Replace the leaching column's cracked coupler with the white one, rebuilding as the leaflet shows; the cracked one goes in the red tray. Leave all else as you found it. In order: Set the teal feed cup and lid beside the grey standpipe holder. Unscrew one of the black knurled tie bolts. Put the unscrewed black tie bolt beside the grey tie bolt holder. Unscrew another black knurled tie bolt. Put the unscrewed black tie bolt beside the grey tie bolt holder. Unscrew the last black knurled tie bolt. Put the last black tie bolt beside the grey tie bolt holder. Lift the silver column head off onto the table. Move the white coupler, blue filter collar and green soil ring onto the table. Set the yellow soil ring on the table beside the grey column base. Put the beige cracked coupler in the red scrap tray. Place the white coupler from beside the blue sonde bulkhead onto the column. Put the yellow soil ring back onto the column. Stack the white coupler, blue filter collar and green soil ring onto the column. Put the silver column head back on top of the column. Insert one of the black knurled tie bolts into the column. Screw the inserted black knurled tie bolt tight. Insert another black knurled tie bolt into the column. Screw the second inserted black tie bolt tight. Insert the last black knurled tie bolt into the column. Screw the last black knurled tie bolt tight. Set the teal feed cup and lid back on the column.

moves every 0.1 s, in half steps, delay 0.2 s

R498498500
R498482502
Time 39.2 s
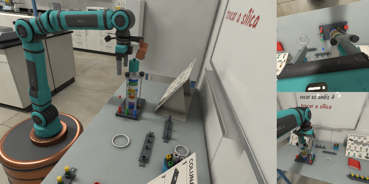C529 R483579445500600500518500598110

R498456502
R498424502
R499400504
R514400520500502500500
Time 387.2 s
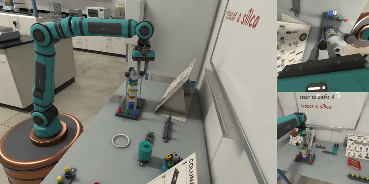C529 R509589460500600500401500487026

R496498501500628500500
R496498501500628500500
R496498501500628500500
R496498501500630500500
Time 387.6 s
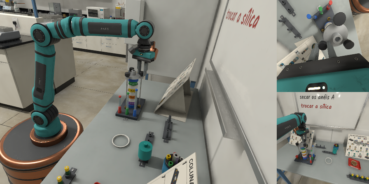C529 R509589460500600500422500563026

R497498501500630500500
R497498501500630500500
R496498501500630500500
R496498502500630500500
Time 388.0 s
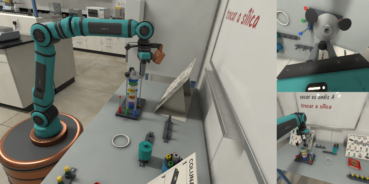C529 R509589459500600500492500600026

R496498501500630500500
R496498502500628500500
R497498502500628500500
R497498503500628500500
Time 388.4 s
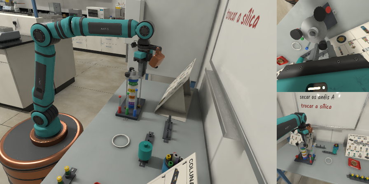C529 R509589459500600500567500575026

R496498502500630500500
R497498503500630500500
R498498502500630500500
R498498502500630500500
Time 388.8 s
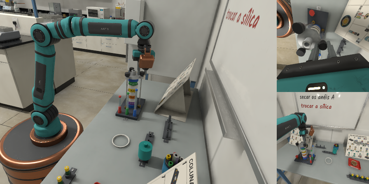C529 R509589459500600500600500504026

R497498503500630500500
R496498502500630500500
R497498502500628500500
R499498502500622500500
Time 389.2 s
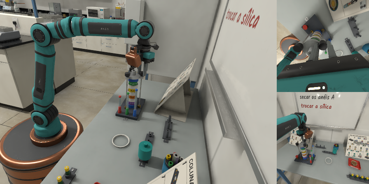C529 R509589459500600500572500430026

R499498502500584500500
R497498501500542500500
hold
hold
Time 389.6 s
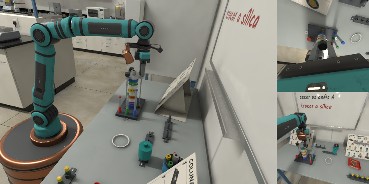C529 R509589459500600500514500401026

hold
R498498502500498500510
R498498502500490500500
R498498502500454500500
R498498500500412500500
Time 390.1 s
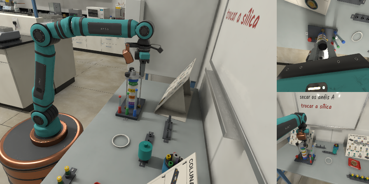C529 R509589459500600500512500401028

R498496500500382500500
R497496501500372500500
R497496501498370499500
R499498501499370499500
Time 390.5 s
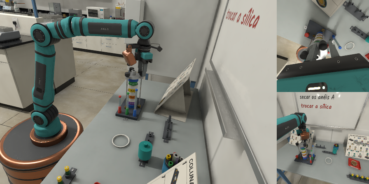C529 R509589459500600500553500415036

R498498501500370500500
R498498501500372500500
R498498500500372500500
R498498500500370498500
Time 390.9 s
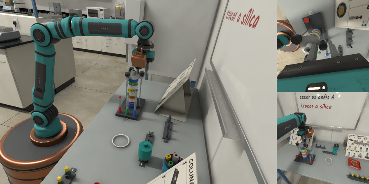C529 R509589460500600500598500480036

R498498500500370498500
R497498501500370500500
R497496500500372500500
R497496500500372500500
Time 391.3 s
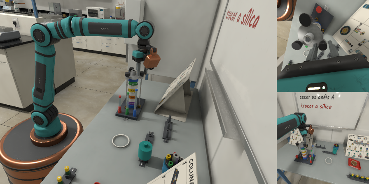C529 R509589460500600500582500557036

R497498499500372500500
R498498501500370500500
R498498500500370500500
R498498500502370500500
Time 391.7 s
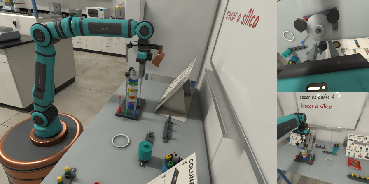C529 R509589459500600500516500599036

R498498500502372500500
R497498501500372500500
R499496502500370500500
R498496501500370500500
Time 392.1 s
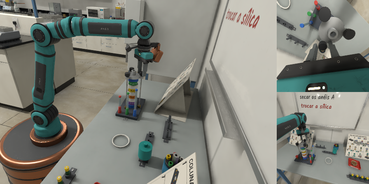C529 R509589459500600500439500579036

R498498501500370500500
R497498499500372500500
R496498500500372500500
R498496500500372500500
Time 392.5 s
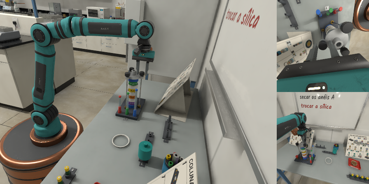C529 R509589460500600500401500511036

R498498501500370500500
R500498500500378500500
R497498500500416500500
R498498501500458500500
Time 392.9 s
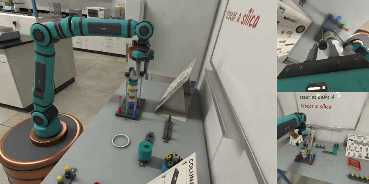C529 R509589460500600500423500436036

hold
hold
hold
R497496499500502500482
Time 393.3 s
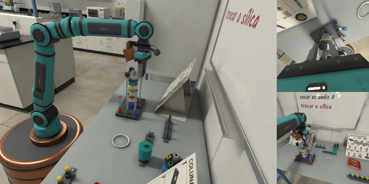C529 R509589460500600500453500412036

R497496499500510500500
R498498501500546500500
R498498501500588500500
R498498501500618500500
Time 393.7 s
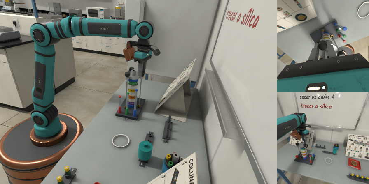C529 R509589460500600500451500413026

R499498501500628500490
R497498500500630500500
R498498499500630500500
R498498500500630500500
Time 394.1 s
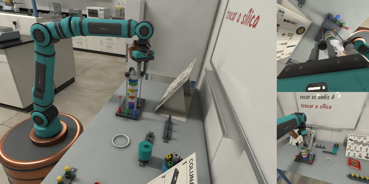C529 R509589460500600500409500458026

R498498500500630500500
R496498501500630500500
R496498501500628500500
R496498501500628500500
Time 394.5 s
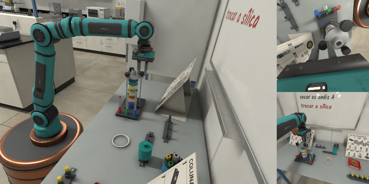C529 R509589460500600500407500537026

R496498501500630500500
R496498499500630500500
R496498500500630500500
R496498501500628500500
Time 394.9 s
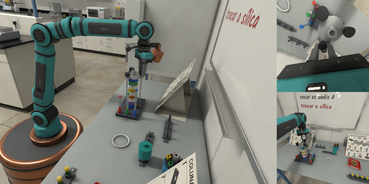C529 R509589459500600500462500593026

R496498502500628500500
R496498501500630500500
R496498502500630500500
R497498502500630500500
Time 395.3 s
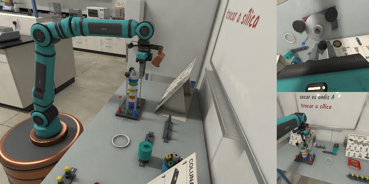C529 R509589459500600500541500591026

R496498502500628500500
R496498502500630500500
R497498503500630500500
R497498504500630500500
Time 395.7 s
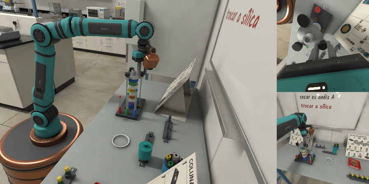C529 R509589459500600500594500533026

R498498502500628500500
R497498503500628500500
R497498504500628500500
R497498502500630500500
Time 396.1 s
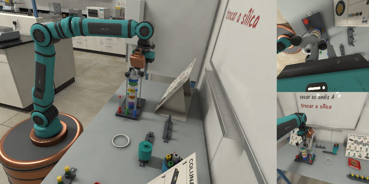C529 R509589459500600500589500455026

R497498503500622500500
R499498502500586500500
hold
hold
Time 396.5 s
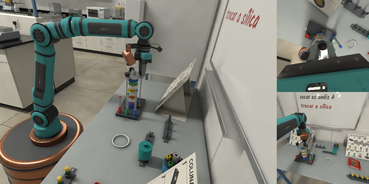C529 R508589459500600500530500405026

hold
hold
R498496502500498500510
R498496502500490500500
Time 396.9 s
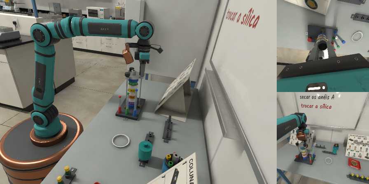C529 R508589459500600500512500401026

R498498502500452500500
R498498500500410500500
R498498500500382500500
R497496501500372500500
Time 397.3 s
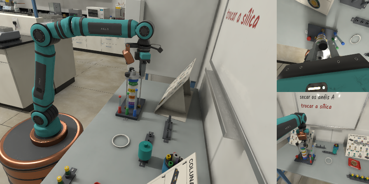C529 R509589460500600500528500404036

R499498502500370500500
R499498501499370499500
R498498501499372498500
R496496502499372498500
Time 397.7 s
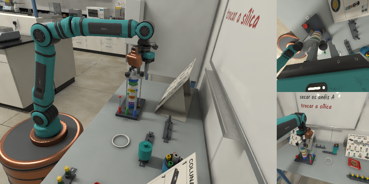C529 R509589460499600500588501452036

R496496501500370500500
R498498500500370500500
R498498500500370500500
R498498499500372500500
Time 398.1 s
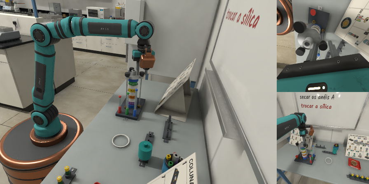C529 R509589460500600500595500530036

R497498500500372500500
R497498500501370499500
R498498501502370499500
R497496499500370500500
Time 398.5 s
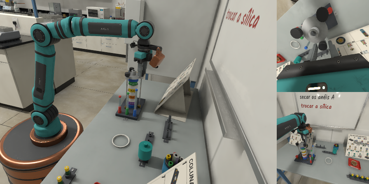C529 R509589460500600500544501590036

R498496500500372500500
R498498500500372500500
R498498500500372500500
R497498501500370500500
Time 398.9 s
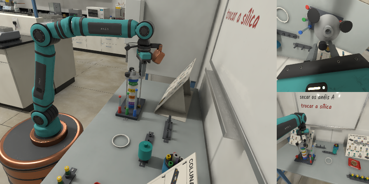C529 R509589460500600500466500594036

R499498502500370500500
R498498501500370500500
R498498501500370500500
R498496501500370500500
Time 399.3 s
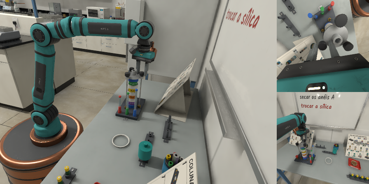C529 R509589460500600500408500540036

R498496500500372500500
R498498500500372500500
R498498499499372502500
R498498499499378502500
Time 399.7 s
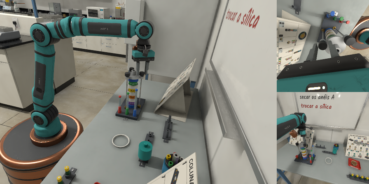C529 R509589460501600500408501461036

R499498502500416500500
R498498501500458500500
hold
hold
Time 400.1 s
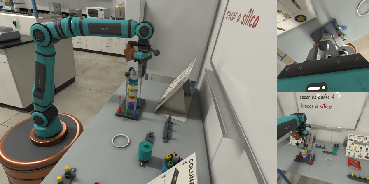C529 R509589460500600500451500413036

hold
R497498499500502500482
R497498499500510500500
R498498501500546500500
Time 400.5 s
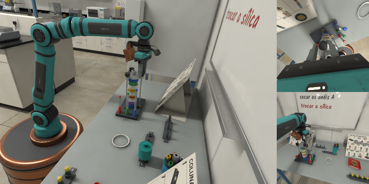C529 R509589460500600500452500412034

R498498501500586500500
R498498501500616500500
R499498501500626500500
R497498500500626500500
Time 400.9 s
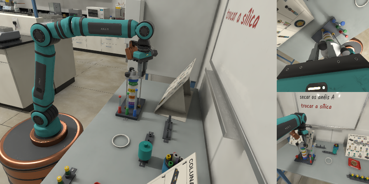C529 R509589459500600500426500433026

R497498501500626500500
R498498501500626500500
R498498500500626500500
R498498500500626500500
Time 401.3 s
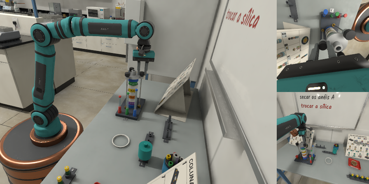C529 R509589459500600500400500505026

R496498501500626500500
R497498502500628500500
R496498501500628500500
R497498500500628500500
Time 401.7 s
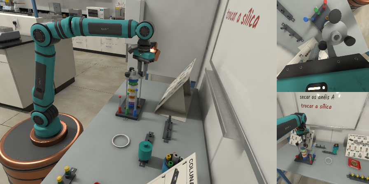C529 R509589459500600500433500574026

R497498501500626500500
R496498501500626500500
R496498502500626500500
R496498503500626500500
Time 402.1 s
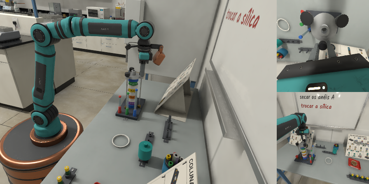C529 R509589459500600500506500600026

R496498501500626500500
R497498502500626500500
R497498503500628500500
R496498502500628500500
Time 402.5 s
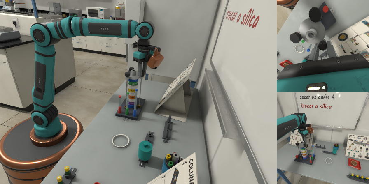C529 R509589459500600500575500566026

R497498503500626500500
R498498502500626500500
R498498502500622500500
R498498502500606500500
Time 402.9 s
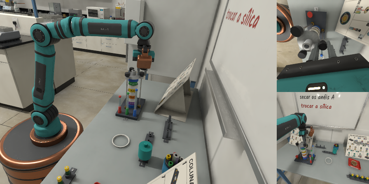C529 R509589459500600500600500493026

R497498503500584500500
R497498502500570500500
R497498502500566500500
R497498503500566500500
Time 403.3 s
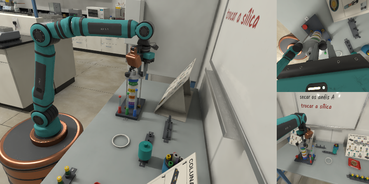C529 R509589459500600500577500436026

R496498502500568500500
R496498502500566500500
R497498501500562500500
R499496502500542500500
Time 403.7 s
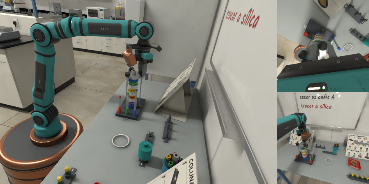C529 R509589459500600500545500411027

hold
R498496501
hold
R498496501500504500500
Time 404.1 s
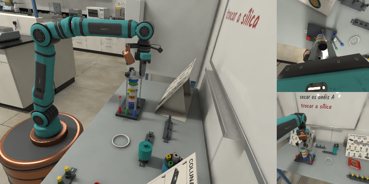C529 R509589459500600500525500403026

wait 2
R498496501500504500511
hold
R498498501
hold
R498494500
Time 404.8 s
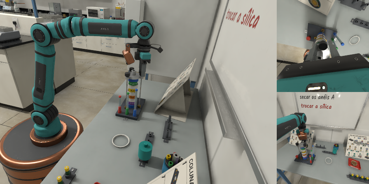C529 R509589460500600500523500403037

R498466500
R497434495500496498500
R499416479500482498500
R500422459500462500506
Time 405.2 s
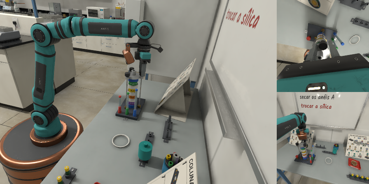C529 R509588460500600500523500403037

R503452435500434500500
R503484417500410500504
R503510404500396500500
R504524397500392500504
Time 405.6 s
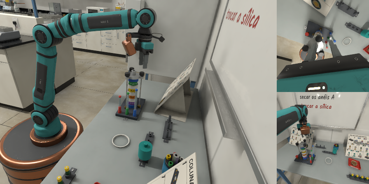C529 R509575453500600500542500409043

R504536394499392501500
R505542394497392500504
R503544397497392499500
R504548400499392498504
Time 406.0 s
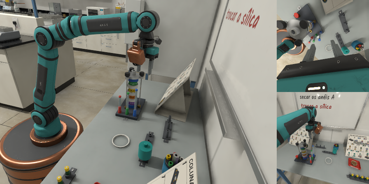C529 R510578436500600501589501454052

R504554400500392500500
R503558400500392500504
R502560398498390500500
R503558398498390499505
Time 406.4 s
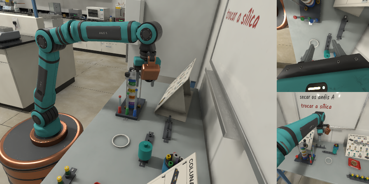C529 R511587417500600501598500520060

R503558397498392499500
R505558399498392499504
R504558398499392498500
R504558399499392498504
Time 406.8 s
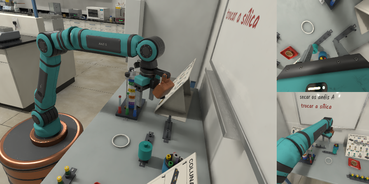C529 R512598399499600500564500577069

R504558401500392500500
R503556404500396500500
R503546422500414500500
R501532441498436500500
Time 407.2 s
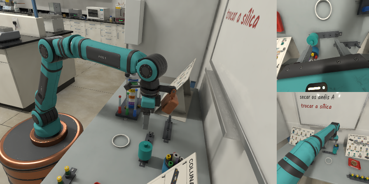C529 R513609380500600500502500600077

R501516469498464499500
hold
hold
hold
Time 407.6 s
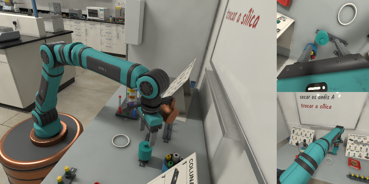C529 R514617368500600500458500591077

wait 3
R498496504
hold
hold
R498518504
R500538504
R500556504
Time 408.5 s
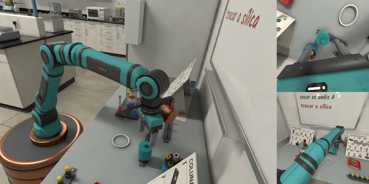C529 R514617368500600500457500590077

R499560502
R497560501
R497560501
R499556502
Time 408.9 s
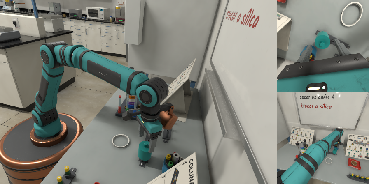C529 R514625368500600500457500590077

R499546502
R499528502
hold
hold
